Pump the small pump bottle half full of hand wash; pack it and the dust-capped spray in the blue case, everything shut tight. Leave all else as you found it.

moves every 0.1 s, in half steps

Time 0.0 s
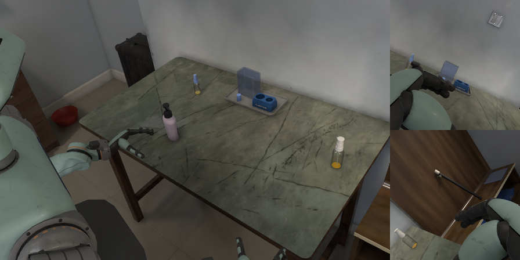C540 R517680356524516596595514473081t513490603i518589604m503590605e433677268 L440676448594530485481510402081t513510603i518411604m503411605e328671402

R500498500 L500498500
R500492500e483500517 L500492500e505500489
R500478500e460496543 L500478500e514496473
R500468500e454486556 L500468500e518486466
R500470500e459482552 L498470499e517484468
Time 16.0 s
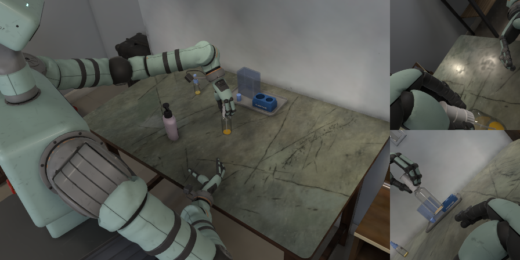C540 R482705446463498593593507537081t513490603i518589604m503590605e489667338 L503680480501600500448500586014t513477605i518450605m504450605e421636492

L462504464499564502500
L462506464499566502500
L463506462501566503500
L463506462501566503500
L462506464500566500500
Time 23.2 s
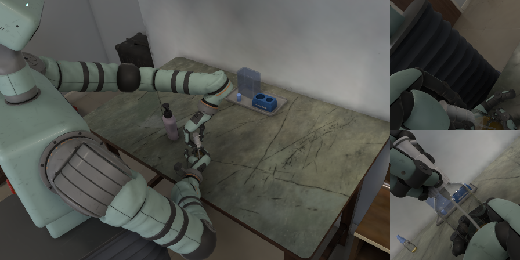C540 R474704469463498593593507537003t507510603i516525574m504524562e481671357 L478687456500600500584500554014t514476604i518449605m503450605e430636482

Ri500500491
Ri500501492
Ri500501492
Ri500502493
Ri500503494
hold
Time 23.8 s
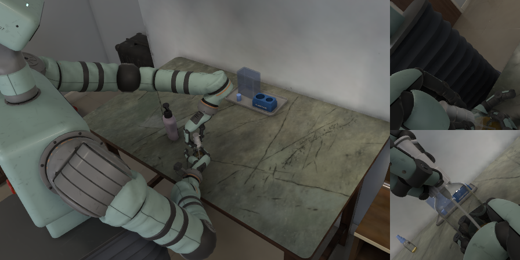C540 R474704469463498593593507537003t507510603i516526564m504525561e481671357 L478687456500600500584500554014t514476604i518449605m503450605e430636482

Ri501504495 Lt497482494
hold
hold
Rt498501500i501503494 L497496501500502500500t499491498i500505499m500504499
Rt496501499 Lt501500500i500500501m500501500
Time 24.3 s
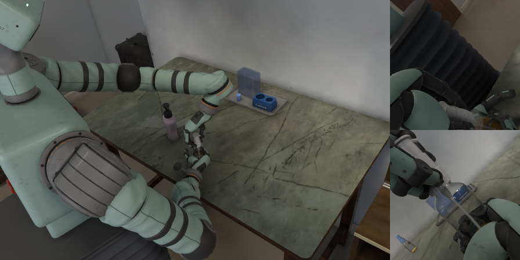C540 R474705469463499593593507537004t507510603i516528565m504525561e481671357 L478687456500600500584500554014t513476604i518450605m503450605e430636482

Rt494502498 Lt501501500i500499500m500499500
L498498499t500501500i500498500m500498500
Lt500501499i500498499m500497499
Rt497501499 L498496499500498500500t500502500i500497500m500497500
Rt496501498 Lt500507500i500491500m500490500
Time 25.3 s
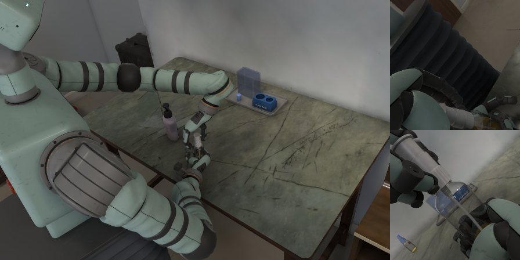C540 R474705469463498593593507537000t494514598i517528564m505525561e481671357 L478687456500600500584500554033t513484605i518438605m503438605e430636482

L500494500503496502500t500494500
L503494499503496502500t500495500i500504500m500505500
L503494499503494502500t500495500i500504500m500505500
L500496500503494502500m500505500
L498496499502496501500t500496500i500504500m500505500
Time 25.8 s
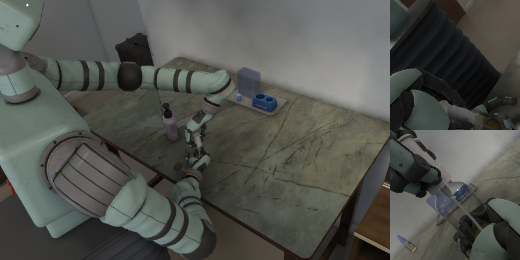C540 R474705469463498593593507537000t494514597i517528564m505525561e481671357 L479686456498600503581500558019t513476605i518445605m504445605e431635481

L498496499500496500500t500501500i500504501m499500500
L497498501500492500500i500504500
L497498501500484500500t500493498i499502499m500503499
L497496498501474498500t501484495i499505497m501506498
L497496498501464498500
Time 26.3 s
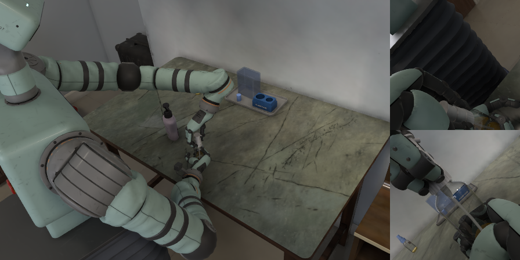C540 R474704469463498593593507537000t494514597i517528564m505525561e481671357 L479686456497600503575500566017t512476605i518447605m503446606e429636483

L498496499501458498500t502485496i500507498m500506498
L498496499501454498500t503485495m500507497
L498496499499452497500i499507498
L498496499499450497500t504483494i499508497m500509496
L498496499501450498500t504482494i499509497m500510496
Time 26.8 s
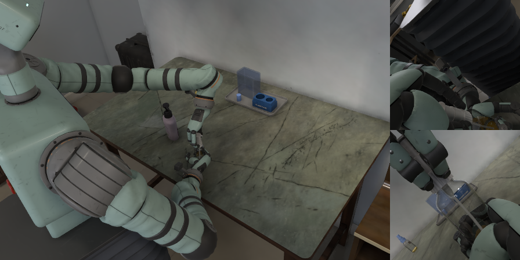C540 R474704469463498593593507537000t494514597i517528564m505524560e481671357 L479686456498600503542499591014t512474604i518449605m503445606e421641488

L498496499501448498500t505480493i499509497m500512496
L498496499501446498500m501512495
L499496497501442498500t504480493m501513495
L499496497501438498500t501482493m501513494
L499496497502434497500t498486494i500505498m500509497
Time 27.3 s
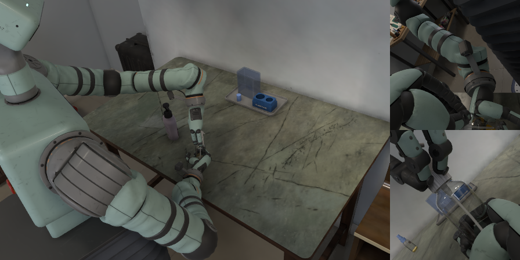C540 R474705468463498593592508538000t494514597i517529565m505524560e482671357 L479686456497600503490497599000t518464602i517455602m503449605e409647493

L500496500502426497500
L498498499502414497500i500507497m500503499
L498498499502404497500t499490496i500508497m501504499
L498498499502398497500e456534489
Re505496503 L498498499504396498500m500505498
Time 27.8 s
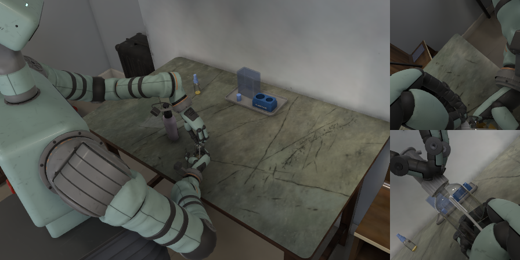C540 R474705469463499593593507537000t494514597i517529565m505524560e481671357 L479686456497600502416496554000t515460601i518453603m504452604e395654495

L500498500504398498500t500490496i499509497m500506498e485546458
L500500500505398496500t500490495
L499500502505396496500m500507497
L499498502507396497500i500510496
L498500503506396499500t500496499i500506498m499505498e535548390
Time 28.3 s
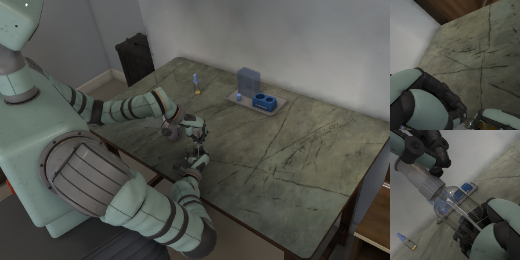C540 R473705469463500593593506537000t494514597i517529566m504524560e481671358 L480686455498600501405498470000t514459601i517453604m504452605e396667477

L495500504504426501500t499505501i500501500m499502499e526528423
Lt499507502i500499501m499501500
R506496495502500504500
R497498501500500500500 L497498501500500500500m500502500
hold
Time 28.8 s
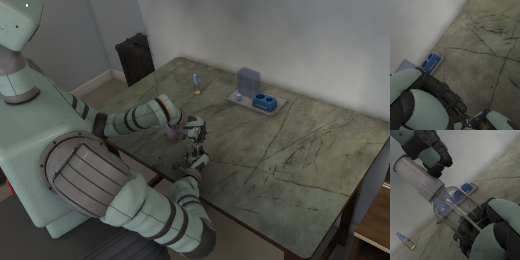C540 R473705470463501593593505537000t494514597i517528566m504525561e481671358 L480686455498600501425499434001t513466603i518452605m504452605e400671467

Lt500500501i500501499
hold
L497498501
Lt500495499i500503500m499502499
Lt501492497i500505499m500503498
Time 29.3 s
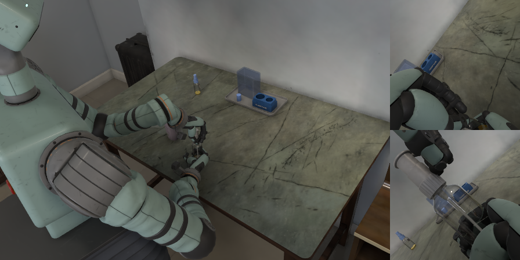C540 R473705470463501593593505537000t494514597i517528565m504525561e481671358 L480686455499600501425499434000t513465604i518453604m504453605e400671467

L498500499t500500499i500499500m499498499
L501500496t500515501i500487501m500487500
Lt500525502i500479501m500482501
L498500496t500523502i500481501m500484501
Lm500483500
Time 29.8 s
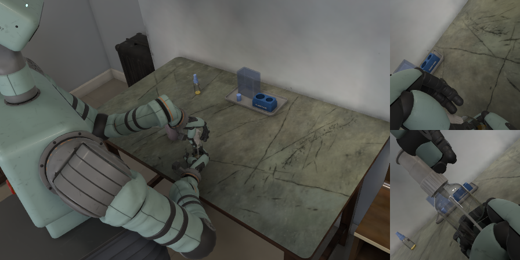C540 R473705469463501593593506537000t494514597i517528565m505525561e481671358 L481686455499600501425499434025t513479604i518440605m504442605e400671466

Lm499490500
L497498501m500496500
L496498502m500501501
L495498504m500503500
L495498504m500502500
